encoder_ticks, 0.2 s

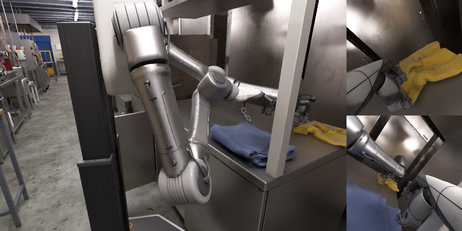R joints 10 24 -53 136 -31 -84 54, 495 -101 1035, 47 3 -88, 88 5 47, 48, tips 13 19 134, 25 83 135, 6 83 135, -11 84 131. L joints 57 1 -44 42 0 -71 79, 827 54 926, 9 5 -99, -87 -48 -11, 45, tips 14 -21 134, 25 -82 135, 6 -82 135, -11 -82 131. Torso joints 843. Base. Camera 87 -750 1280, 12 94 -32, 99 -14 -2
2164,2320,1445,3594,1692,1092,2658,48,13,19,134,25,83,135,6,83,135,-11,84,131,2702,2065,1544,2525,2044,1238,2947,45,14,-21,134,25,-82,135,6,-82,135,-11,-82,131,843,0,0,2048

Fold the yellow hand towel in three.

2164,2320,1445,3594,1692,1092,2658,48,13,18,134,25,83,135,6,83,135,-11,83,131,2698,2059,1539,2507,2039,1255,2956,45,13,-21,134,25,-82,135,6,-82,135,-11,-82,131,843,0,0,2048
